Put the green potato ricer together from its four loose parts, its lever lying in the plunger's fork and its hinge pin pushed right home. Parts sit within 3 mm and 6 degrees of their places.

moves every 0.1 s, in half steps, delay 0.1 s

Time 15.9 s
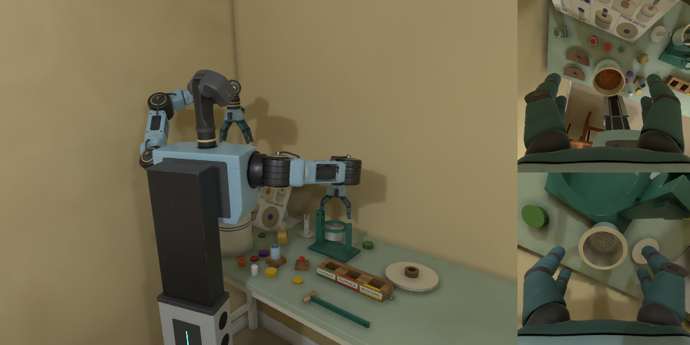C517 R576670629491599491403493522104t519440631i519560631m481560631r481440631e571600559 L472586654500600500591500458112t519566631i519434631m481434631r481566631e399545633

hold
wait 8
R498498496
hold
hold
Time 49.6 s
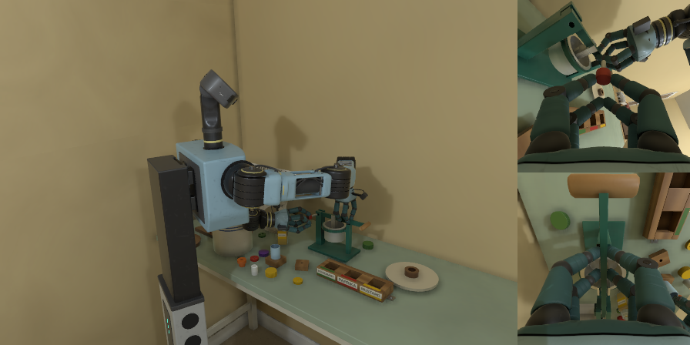C517 R578659592500600499431500428003t518491630i519509630m481509631r481490631e552596521 L540658586596517522525413457016t519515631i519483631m481494627r481506627e476627644

L519530546533456528500
L528516542524470519500
L526506534
L520500526505494504500
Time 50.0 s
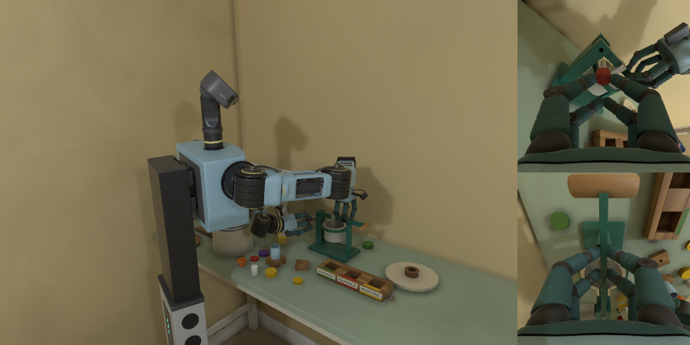C517 R579659592500600500431500428003t518491630i519509630m481509631r481490631e552596521 L543663594585524547548427451016t519515631i519483631m481494627r481506627e479629639

L512498514
hold
hold
hold
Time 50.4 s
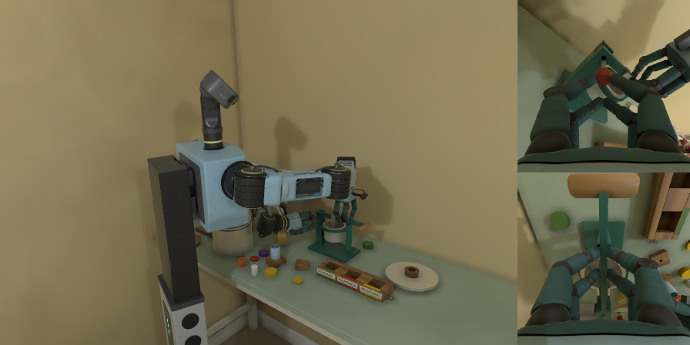C517 R578659592500600500431500428003t518491630i519509630m481509631r481490631e552596520 L546664597583525550551429451016t519515631i519483631m481494627r481506627e479628640

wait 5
L501498502
L503498505
L507498510
L508500512
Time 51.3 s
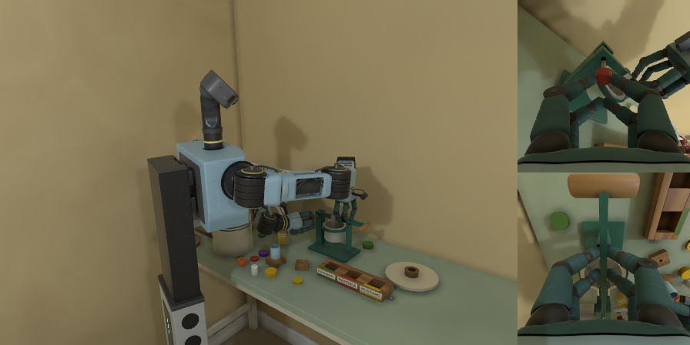C517 R578659592500600500431500428003t518491630i519509630m481509631r481490631e552596520 L547664598583525550551429451016t519515631i519483631m481494627r481506627e479628640

L510500511
R498500496 L510498511
L511498512
L512498514
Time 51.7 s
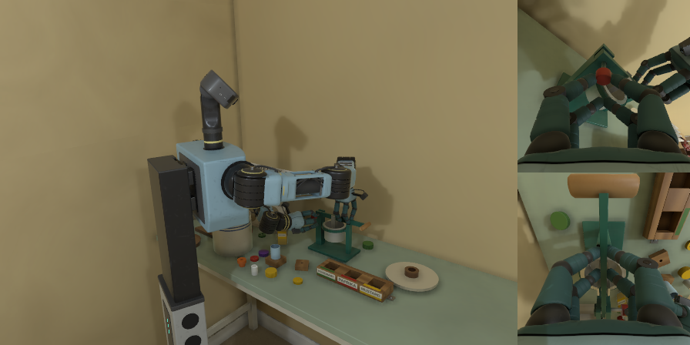C517 R579659592500600500431500428003t518491630i519509630m481509631r481490631e552596520 L549664601583525550551429451016t519515631i519483631m481494627r481506627e479627642

R497498499 L513498516
L515498515
L514500513
L510500511
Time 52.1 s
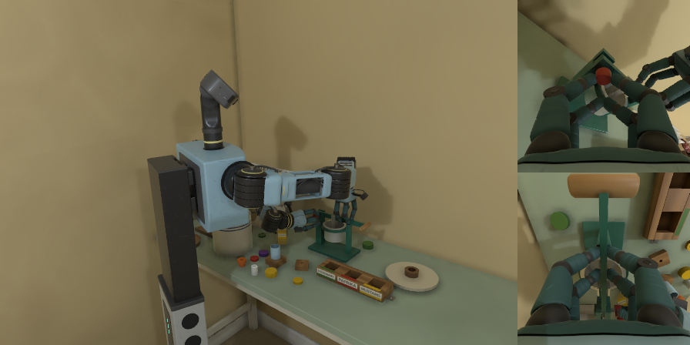C517 R579659592500600499431500428003t518491630i519509630m481509631r481490631e552596520 L552664603583525550551429451016t519515631i519483631m481494627r481506627e479626643

L505498506
hold
hold
hold
hold
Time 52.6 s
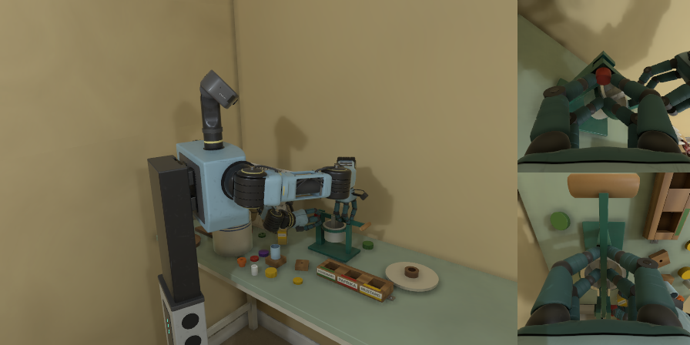C517 R579659592500600500431500428003t518491630i519509630m481509631r481490631e552596520 L552663604583525550551429451016t519515631i519483631m481494627r481506627e479626643

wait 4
Rt500509496i500484492m500483491r500517491 Lt500493498i500511496m500505498r500495498
Rt500501500i500501500m500499500r500499500 Lt499500500i500501500m500499500r500499500
Rt500498500i500502500m500502500r500498500 Lt500502500i500498500m500498500r500502500
R497500499t500496500i500504500m500504500r500496500 Lt500504500i500496500m500496500r500504500
Rt500492500i500507500m500508500r500493500 L498500501t500507499i500493499m500491501r500511501
Rt500492500i500508500m500508500r500493500 Li500493499m500489502r500512502
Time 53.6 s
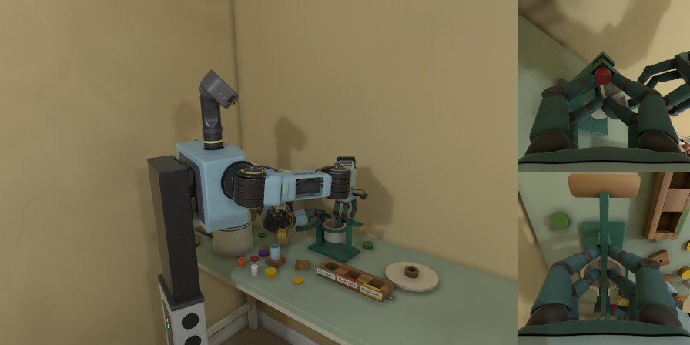C517 R578659592500600500431500428008t518488631i519512631m481512631r481488631e552596520 L552663604583525550551429451021t518518631i519480631m481492628r481508628e479626643

Rt500495500i500505500m500506500r500495500 Lt500504500i500498500m500489503r500511503
Lm500492502r500508502
R498492496m500501500 L495498494
R498480496 L490498489
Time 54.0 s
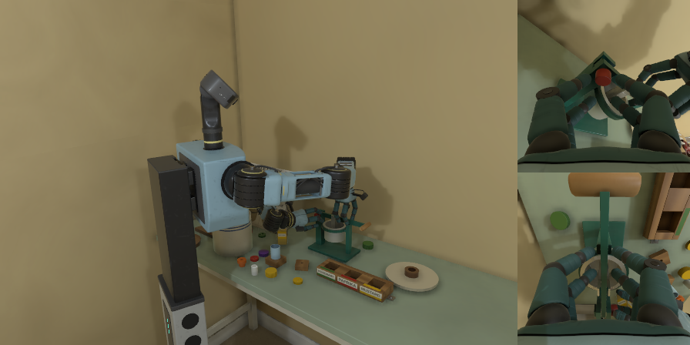C517 R578659592500600499431500428022t518481631i519519631m481519631r481481631e552596521 L552664604583525550551429451031t518524631i519476631m481479630r481520631e478626643

R496460497 L480494479t500499500m500498500
R497436499 L471488470r500501500
R496418497 L462478461
R498408496 L456470455
